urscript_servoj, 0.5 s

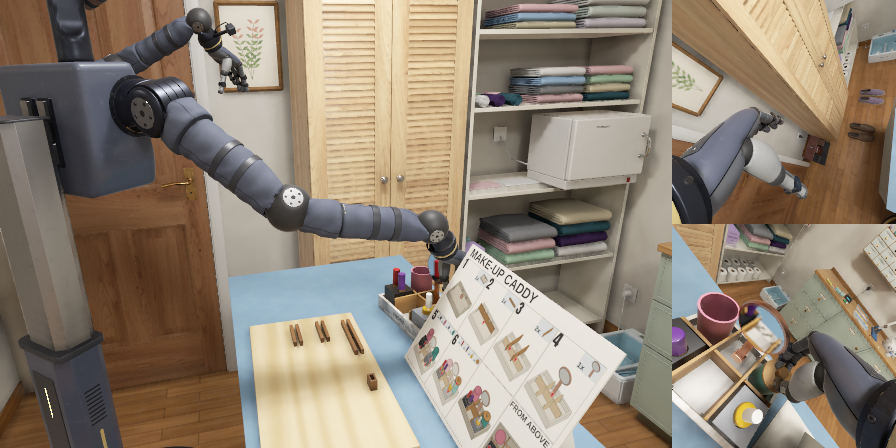R joints 9 52 20 43 -118 47 148, 420 -745 109, 0 0 -100, 92 -40 0, 11, tips 14 33 124, 24 59 125, 6 60 125, -10 43 56, -22 42 51. L joints 103 20 -71 87 67 -98 61, 590 41 577, 0 0 -100, -100 0 0, 96, tips 15 12 123, 21 -106 124, 4 -106 125, -13 -107 122, -28 -104 102. Torso joints 917. Base. Camera -603 -1008 632, 82 47 -32, 49 -87 -3
servoj([0.1531, 0.8992, 0.3423, 0.7534, -2.0576, 0.8163, 2.5855]) # right
rq_move(225) # right
set_thumb([0.014, 0.033, 0.124]) # right
set_index([0.024, 0.059, 0.125]) # right
set_middle([0.006, 0.060, 0.125]) # right
set_ring([-0.010, 0.043, 0.056]) # right
set_little([-0.022, 0.042, 0.051]) # right
servoj([1.7968, 0.3428, -1.2400, 1.5117, 1.1625, -1.7157, 1.0734]) # left
rq_move(0) # left
set_thumb([0.015, 0.012, 0.123]) # left
set_index([0.021, -0.106, 0.124]) # left
set_middle([0.004, -0.106, 0.125]) # left
set_ring([-0.013, -0.107, 0.122]) # left
set_little([-0.028, -0.104, 0.102]) # left
set_torso([0.917])
set_base([0.000, 0.000, 0.0000])

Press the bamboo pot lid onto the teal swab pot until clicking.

servoj([0.1616, 0.8977, 0.3386, 0.7411, -2.0562, 0.8121, 2.5758]) # right
rq_move(255) # right
set_thumb([0.015, 0.045, 0.120]) # right
set_index([0.023, 0.054, 0.123]) # right
set_middle([0.006, 0.054, 0.122]) # right
set_little([-0.021, 0.042, 0.051]) # right
set_base([0.000, 0.000, -0.0001])
